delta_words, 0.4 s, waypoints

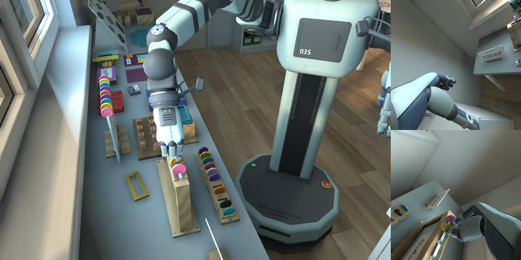R -53 447 475, 0 100 -1, 15 -1 -99, 0, tips 13 32 105, 14 44 106, 5 38 53, -9 36 47. L 339 324 447, 0 100 0, 39 0 92, 81, tips 13 10 103, 18 -89 104, 3 -89 105, -11 -90 102. Base. Camera 1395, -2 62 79, 100 3 0

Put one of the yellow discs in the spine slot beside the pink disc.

R up 2 away 1 tipaway 0 open 1t502511496i501494498m500500500r500500500 L away 1 tipaway 0 B500500500
